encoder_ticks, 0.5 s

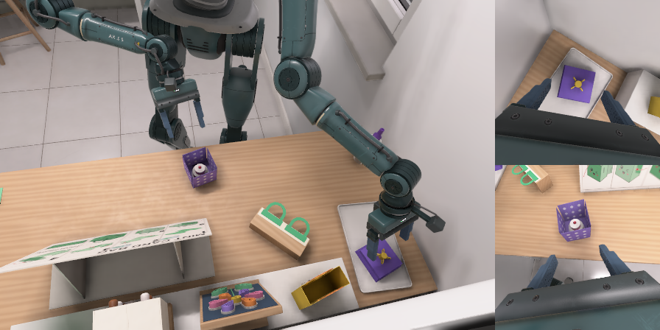R joints 16 26 -82 114 -12 -64 -128, 283 28 90, 51 37 -77, 60 -80 2, 79. L joints 36 7 62 60 -20 -60 162, 489 585 80, 35 29 -89, 64 -77 0, 95. Torso joints 466. Base. Camera 770 230 812, -49 -2 -87, -19 98 8
2228,2342,1114,3341,1916,1318,595,79,2462,2129,2751,2734,1819,1369,3886,95,466,0,0,2048

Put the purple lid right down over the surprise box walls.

2228,2342,1114,3341,1916,1318,595,79,2486,2208,2753,2514,1802,1505,3929,95,466,0,0,2048
